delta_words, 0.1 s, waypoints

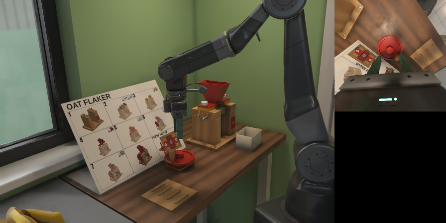R 21 376 964, 1 100 0, 12 0 -99, 52. Base. Camera 503, -1 30 95, 100 5 0

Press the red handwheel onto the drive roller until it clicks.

R right 1 down 19 tipaway 0 B501500500
